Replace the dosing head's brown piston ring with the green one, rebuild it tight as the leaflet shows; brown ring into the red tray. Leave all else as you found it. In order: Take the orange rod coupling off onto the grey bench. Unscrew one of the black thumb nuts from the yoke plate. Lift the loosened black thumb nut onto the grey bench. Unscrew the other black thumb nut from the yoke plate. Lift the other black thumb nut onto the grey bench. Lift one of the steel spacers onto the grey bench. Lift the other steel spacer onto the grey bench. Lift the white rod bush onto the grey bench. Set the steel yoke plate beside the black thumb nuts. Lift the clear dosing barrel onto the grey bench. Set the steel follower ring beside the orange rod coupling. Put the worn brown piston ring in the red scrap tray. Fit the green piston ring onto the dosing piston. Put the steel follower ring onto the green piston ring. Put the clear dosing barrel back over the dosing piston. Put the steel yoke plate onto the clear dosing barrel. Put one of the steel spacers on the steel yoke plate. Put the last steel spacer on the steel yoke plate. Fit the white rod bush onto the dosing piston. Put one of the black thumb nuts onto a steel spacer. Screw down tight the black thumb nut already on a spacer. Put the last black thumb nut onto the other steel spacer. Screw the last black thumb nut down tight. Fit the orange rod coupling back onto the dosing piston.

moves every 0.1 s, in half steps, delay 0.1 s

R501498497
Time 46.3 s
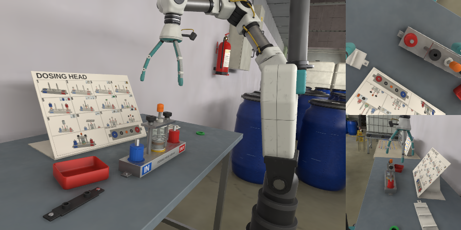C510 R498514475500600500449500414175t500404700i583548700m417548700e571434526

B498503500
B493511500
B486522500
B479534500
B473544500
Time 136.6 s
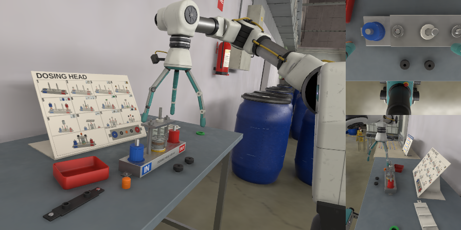C510 R505539424500600500585500552175t500403700i583548699m417548700e568463487

R497498497500514500500t500506500i495497500m505497500
R489500500500538500500t500511500i489494500m510494500
R484500503500560500500t500511500i489494500m510494500
R481502506500572500500t500511500i490494500m510494500
R479502507500578500500t500511500i490494500m510494500e500484489
R477500508500580500500t500510500i490494500m510494500
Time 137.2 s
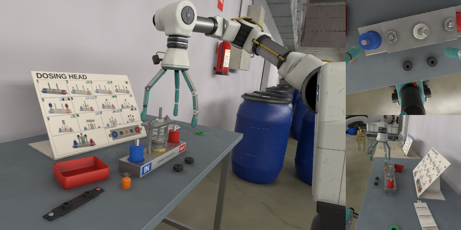C510 R503539425500600500597500524147t500419700i569540699m431540700e568462485

R476500506500580500500t500510500i490494500m510494500
R478500505500580500500t500510500i489494500m510494500
R476502506501580502500t500510500i489494500m510494500
R479502507503580501500t500510500i489494500m510494500
R479502507502580499500t500510500i490494500m510494500e497480484
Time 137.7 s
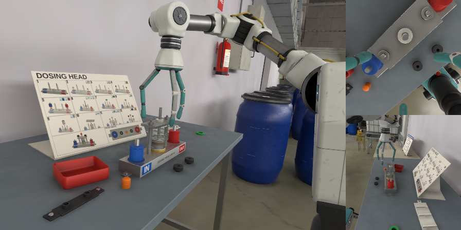C510 R498540427500600500597500474114t500435700i553531699m446531700e567459483

R476502506500580500500t500511500i490494500m510494500e495482483
R476502506500582500500t500511500i490494499m510494500
R476504506500582500500t500511499i490494489m510494492
R479506507500582500500t500512493i490494480m511494483
R478510505501580502500t500512482i490494471m510494473
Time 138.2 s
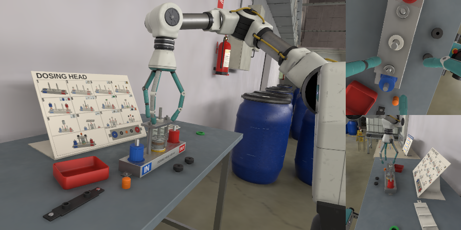C510 R494541429500600500568500426076t500452700i536521696m462521698e566455479

R479514507501576502500t500512472i491495479m509495476
R480520504501572502500t500511476i491495489m508495486
R483528505500562500500t500511487i498499498m503499495
R486536504500552500500t500503496i497498500m503499499
R490538502500540500500t500503499m503499500e486506493
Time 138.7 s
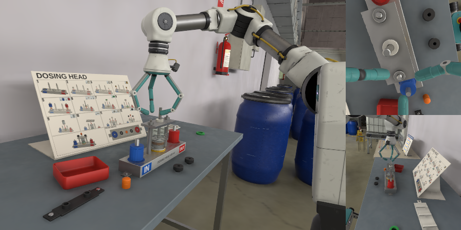C510 R490544430500600500522500402039t500473668i521512668m478513668e564454477

R494536501500528500500t500502499i498499499m502499499
R497528499t500506498i496497498m504497498
R498524496t500501500i499499500m501499500
R499518498t500502499i496498499m504497499
R501510497t500499501i502501501m499501501
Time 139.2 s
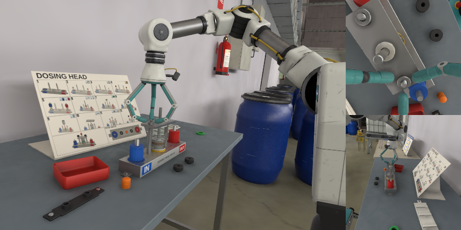C510 R488552431500600500503500400030t500478667i518510667m481511667e561455476

Rm499501501
Rt500499502
hold
hold
Rt500504501i496498500m504497500
hold
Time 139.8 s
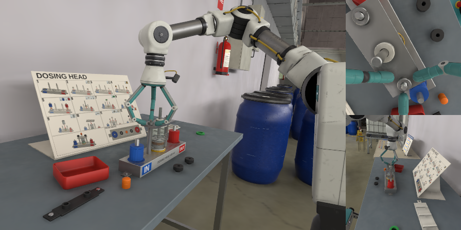C510 R488552431500600500503500400031t500478667i519511667m481511668e561455476

Rt500504500i496498500m504497500
Rt500504500i496498500m504498500
Rt500504500i496498500m504498500
Rt500504501i496498500m505498500
Rt500499501i499500500m501500500
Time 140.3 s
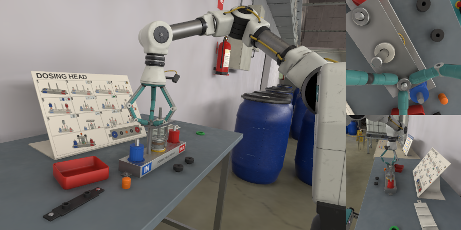C510 R488552431500600500503500400017t500486667i514508668m487507668e561455476

Rt500501499i497498498m503499498
Rt500504497i494496496m506497496
Rt500504498
R501490497i494498497
R501474497
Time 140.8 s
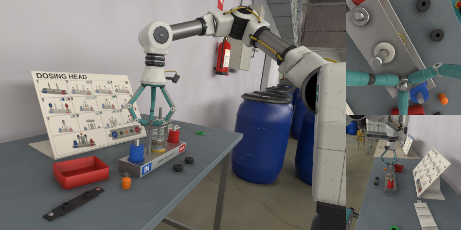C510 R488553431500600500503500400016t500487666i513507667m487507667e561455476

R501444493
R505412487
R515418460
R532456423
R543518398
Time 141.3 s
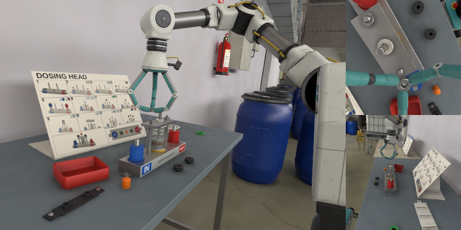C510 R489541428500600500503500400016t500487666i513507667m487507667e564451474

R544574396e466498467
R540612406
R535632417
R533638422
R531642427
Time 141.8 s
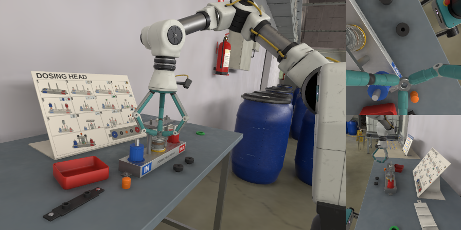C510 R497560408500600500503500400016t500487666i513508667m487507667e554452466

R526632440
R519618459
R512592477
R506566489
R502542495
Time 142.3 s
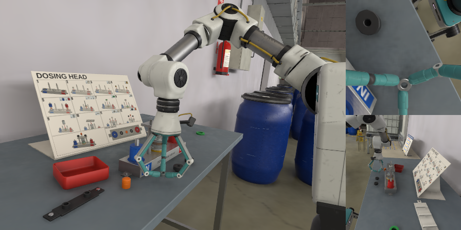C510 R501583400500600500503500400016t500487666i513508667m487507667e543460460

hold
hold
hold
hold
Rt500502499i496498498m505499498
Rt500501500i499499500m502500500
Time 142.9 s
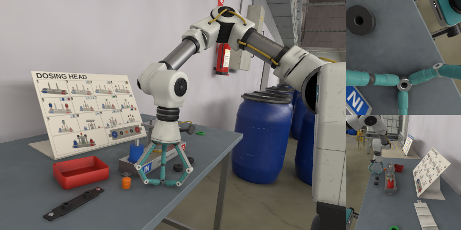C510 R501586400500600500503500400016t500487666i513508667m487507667e542462460

Rt500499500i501500500m499500500
R501496497i501501500m499500500
R501482497t500498500i501501500m498501500
R500462500t500497500i502501500m498501500
R500428511t500494500i504503500m495503500
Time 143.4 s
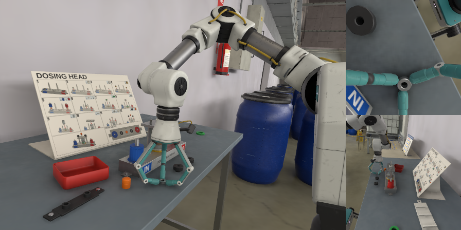C510 R501584400500600500503500400021t500484666i515509667m485508668e543461460

R501398526t500494501
R502376554i503502500
R501366581m499501500
R500364600e601460565
R500364609e602466562
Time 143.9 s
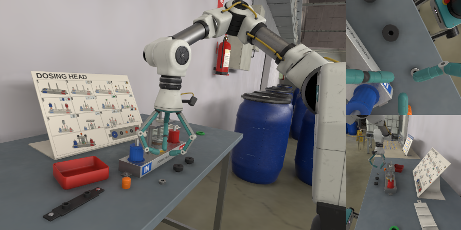C510 R501561412500600500503500400031t500478667i519511667m481511668e558452470

R500366614502502499500
R501370616
R499390627
R500416640
R500472640
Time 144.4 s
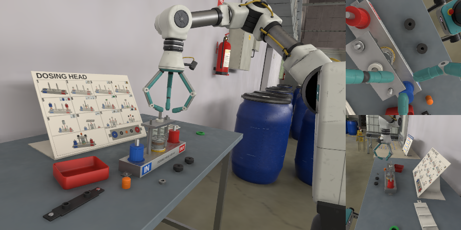C510 R500538436500600500502500400031t500478667i519511667m481511668e577449481

R501524626e536558563
R501570587e511568554
R500590544
R499582513
R499560498
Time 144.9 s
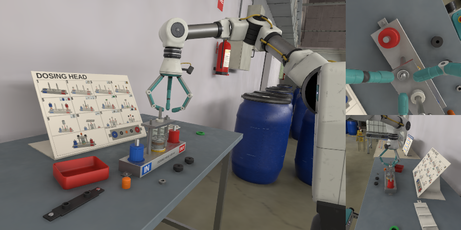C510 R500548454500600500502500400031t500478667i519511667m481511668e580459490

R500532496
hold
R501504497
hold
Rm500501500
hold
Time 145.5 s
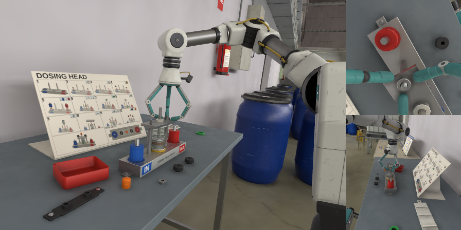C510 R500553454500600500502500400031t500478667i519511667m481511667e579461491

Rt500505500i496498500m504498500
hold
Rt500505500i496498501m504498501
Rt500499500i497498501m504498501
Rt500499500i497498501m504498501
Ri496497501m504498501
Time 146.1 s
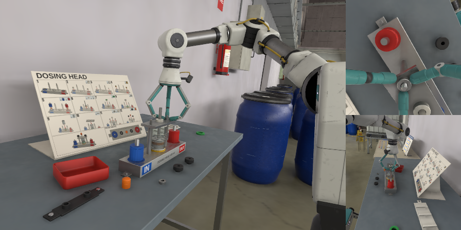C510 R500553454500600500502500400021t500481668i514508667m487508667e579461491

Rt500501500i499500500m501500500
Rt500503498i497499498m503499498
Rt500506497i495497497m505497497
hold
R501488497t500504498
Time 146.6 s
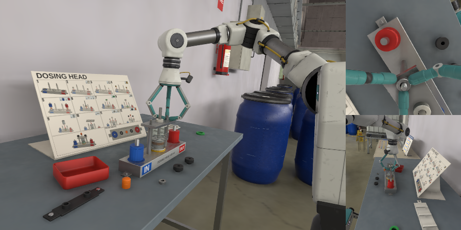C510 R500553454500600500502500400018t500483667i512507666m488507666e579461491

R501472497
R504444498i496498498
R512410501
R541416508
R582454517e585492524
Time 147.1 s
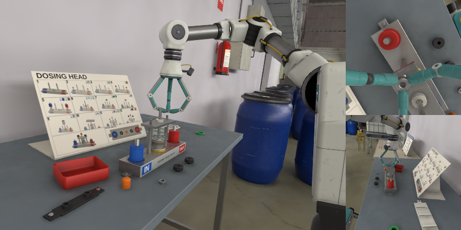C510 R502542455500600500502500400016t500485666i512507666m488507667e583457490

R613514523e601524545
R620568528e601560560
R612604525e586580561
R599626522e573594557
R582636517e554598548
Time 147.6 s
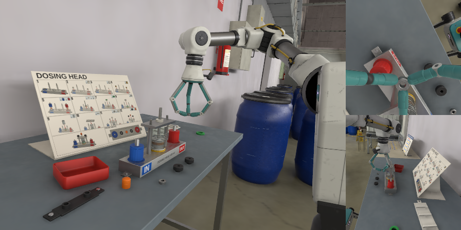C510 R523554460499600500502500400016t500485666i512507666m488507667e601467501

R561644510e536594541
R539640505e515596535
R520624500e498582525
R508598499e489562516
R503568497
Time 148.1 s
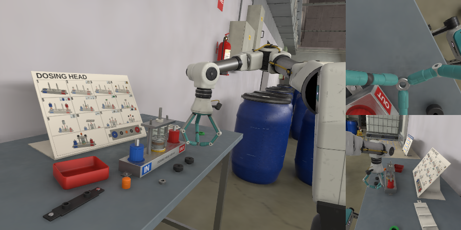C510 R532580462500600500502500400016t500485666i512507666m488507667e604484507

R501542497
hold
hold
hold
hold
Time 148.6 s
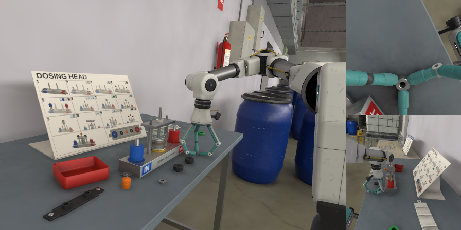C510 R532586462500600500502500400016t500485666i512507666m488507667e603486507

R500498496500498500500i497499498m504499498
Rt500501500i499500500m501499500
Rt500499500i501500500m499500500
R501494497t500498500i501501500m499500500
R501480497t500498500i502501500m498501500
R499460498t500497500m498501500
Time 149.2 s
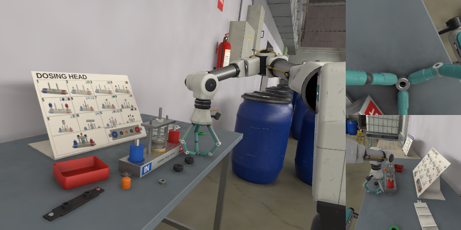C510 R532586462500600500503500400019t500483666i514507667m487507667e603486507

R499424498t500494500i506503500m494504500
R496390495t500493501i507505500m492505500e523462492
R481362487e507448486
R463346475t500498501i503502501e481436478
R438346464e454428470
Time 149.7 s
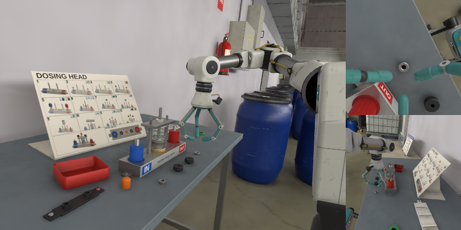C510 R530568461500600500503500400037t500475667i521512667m478512667e605481506

R419352455
R405358448
R398364442
R387384436
R379416433
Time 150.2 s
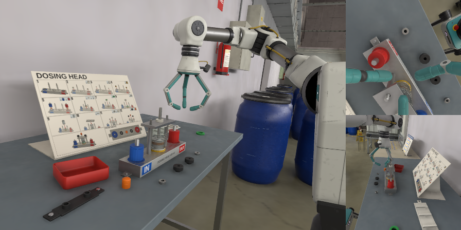C510 R513539453500600500503500400038t500475667i522512668m478513667e592466498

R388486438e393482445
R410552450
R447596469
R476606484
R493588494
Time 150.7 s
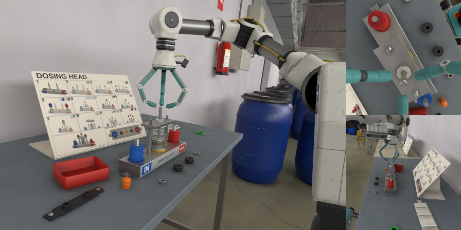C510 R494544442501600500503500400038t500475667i522512668m478513667e570464488

R501564497
R501536497
R501516497
hold
Rt500499501
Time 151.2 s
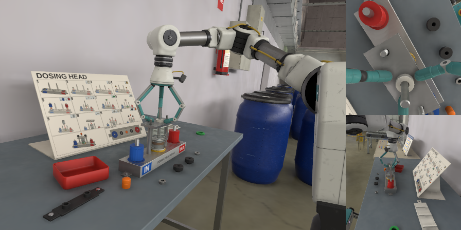C510 R494552442500600500503500400037t500475667i522512668m478513667e569468489

Ri500501500
hold
Rt500504501i496498500m504498500
hold
Rt500504501i496497500m504498500
Rt500504501i496497500m504498500
Rt500504501i496497500m504498500
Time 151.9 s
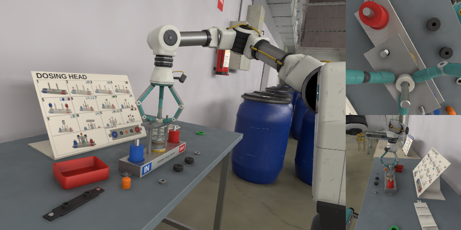C510 R494552443500600500503500400029t500479667i518511667m482511667e569468489

Rt500504501i501500500m504498500
Rt500504501i501501500m504497500
Rt500501499i497498498m502499498
Rt500502498i492496496m504497497
Rt500503498i491495496m505497497
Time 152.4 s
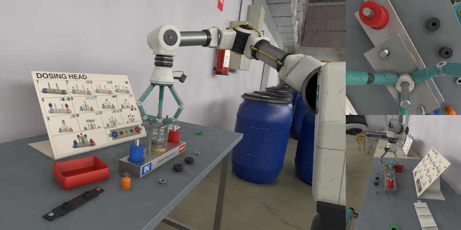C510 R494552442500600500503500400022t500484667i517509667m485509667e569468489

R501490497
R501472497i494497498
R501440497
R501402497
R511376506500498500500e531454491
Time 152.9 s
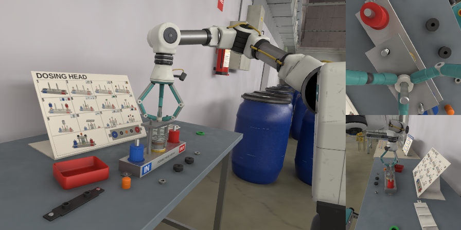C510 R494550443500600500503500400021t500484667i515509667m485508667e569467489

R528368523500490500500
R556398548500480500500
R583450575500470500500
R599514592500464500500
R598568594501464497500
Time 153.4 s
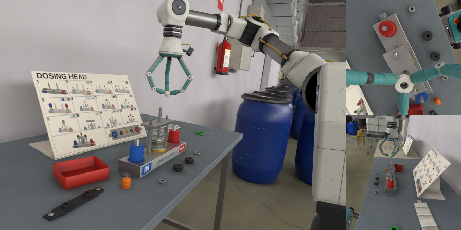C510 R501529449499600500511500401021t500484667i515509667m485508667e580460491

R590604585501466497500e597572562
R580624572501470497500e590578555
R575632565502472499500e586576545
R574636564500472500500e585580539
R572636564500472500500
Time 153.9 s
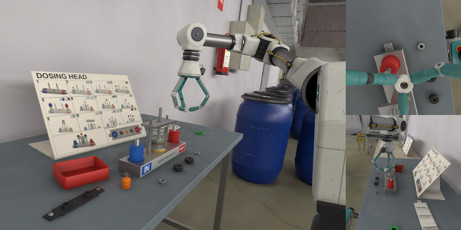C510 R520550468500600500535500407021t500484667i515509667m485508667e603477505

R572636564500472500500
R564630557502476499500
R550618544502482499500
R531594526502488499500
R514570511
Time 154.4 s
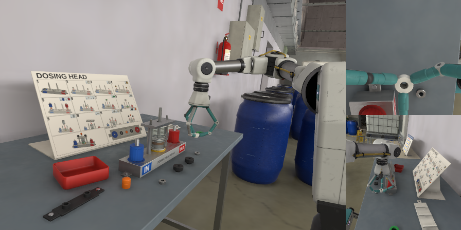C510 R532577480500600500551500414021t500484667i515509667m485508667e615491509

R505542502
R502522499
hold
hold
hold
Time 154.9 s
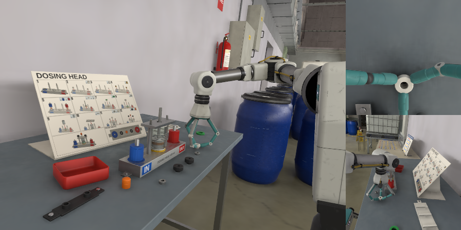C510 R534584481500600500552500415021t500484667i515509667m485508667e615493509

Rt500503498i496497498m504499498
R501498497500498500500t500501499i499499499m501499499
Rt500499500i501500500m499500500
R501494497500500500500t500498500i501501500m499500500
R501482497t500498500i501501500m498501500e506492499
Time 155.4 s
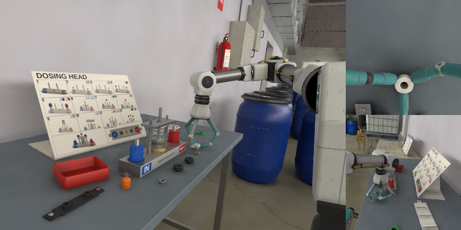C510 R534584481500600500553500415023t500483666i516509667m485509667e615493509

R498466495500498500500t500498500i502501500e508486499
R489442485500474500500t500497500i503502500m497502500e497480497
R480426474500444500500t500497500e485474496
R471426465500420500500t500497501e472474495
R468436462500414500500m499501500e467474495
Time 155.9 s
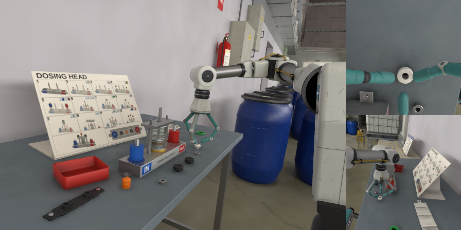C510 R532577479500600500562500421031t500479667i519511668m481511667e615490509

R476458471500434500500
hold
hold
hold
hold
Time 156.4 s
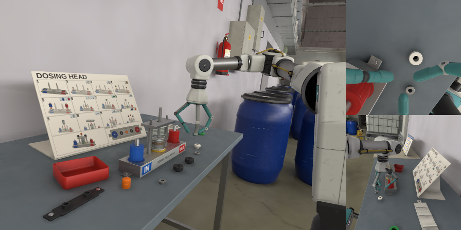C510 R528569475500600500588500452033t500477668i520511668m480511667e610486508

hold
Rt500497504i502501504m498501504
Rt500481518i515509518m485509518
Rt500455530i538522530m462522530
Rt500440525i547527526m453527526
Rt500452512i539523513m461523513
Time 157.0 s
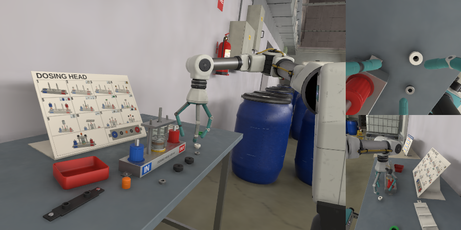C510 R528569475500600500588500452100t500442695i548528694m452528694e610486508

Ri526515502m474515502
Rt500491499
Ri505503499
hold
R500488496t500505500i495497500m505497500
R500470496t500511500i491494500m510494500
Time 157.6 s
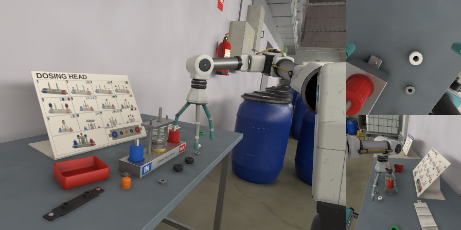C510 R528569475500600500588500452175t500404699i583548700m417548700e610486508

R498446495t500512500i491494500m510494500
R493422488t500512500i491495500m509494500
R483410477t500512500i491495500m509494500
R470404463t500512500i491495500m509495500e470456487
R457412447t500512500i491495500m509495500e448452481
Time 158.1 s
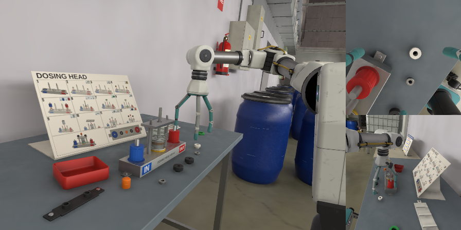C510 R527557473500600500588500452140t500425700i567539700m433538700e608481506

R442422432t500512500i491495500m510495500e430444474
R430436420t500512500i491495500m509495500e409450468
R419448411t500512500i491495500m509495500
R417460405t500505500i491495500m510494500
R415470402t500501500i500500499m500500499
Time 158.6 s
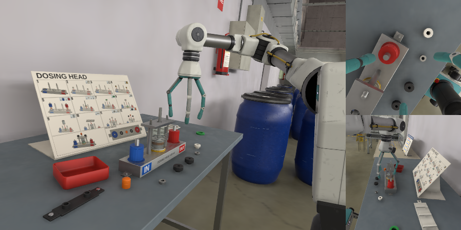C510 R516544461500600500588500452109t500442700i554531700m446531700e594472501

R420482408t500506500i495497500m505497500
R430496420t500502500i499499500m502499500
R446512436t500501500i496498500m504497500e435494467
R462526453t500501500i498499500m502498500
R476530471t500499500i497499500m501499500
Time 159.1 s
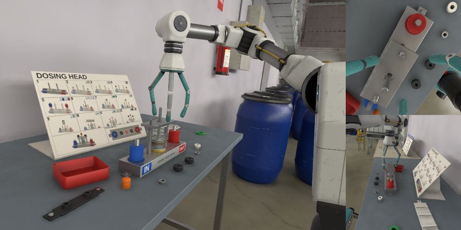C510 R500542444501600500588499452097t500447700i549528700m453527700e574467492

R488530483i498499500
R497524493t500499500
hold
hold
hold
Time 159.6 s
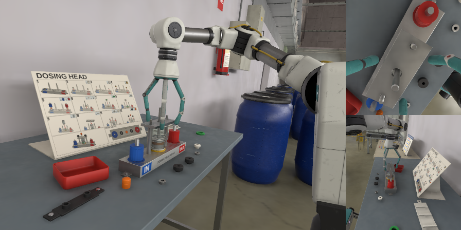C510 R497547441500600500588500452094t500446700i546527700m454526700e570468491

hold
Rt500505500i495497500m505498500
Rt500511500i491494500m510495500
Rt500512500i490494500m510494500
Rt500511500i490494500m510494500
Rt500503499i496498499m503498499
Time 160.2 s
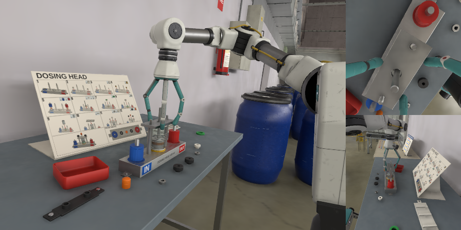C510 R497547441500600500588500452074t500455700i537522700m463522700e570469491

Rt500509498i491494498m509494498
Rt500516497i485489496m516489496
Rt500517497m515489497
R501490497t500523496i486486497m514486497
R501478497i491486497m508486497
